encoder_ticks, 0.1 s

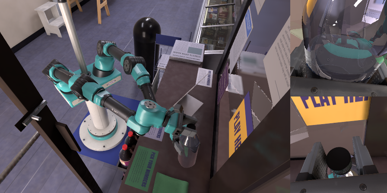R joints -9 68 30 -131 -23 -74, 982 0 1203, 81 54 -21, 56 -83 4, 44. L joints -15 73 44 -18 -25 -6, 1001 -3 1060, 92 -37 9, -37 -93 -7, 79. Camera 1132 -396 1801, -49 46 -74, 67 74 1
1941,2817,2394,559,1784,1202,44,1879,2881,2546,1845,1758,1974,79

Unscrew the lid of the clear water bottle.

1942,2822,2380,546,1778,1216,44,1878,2881,2546,1846,1756,1975,70
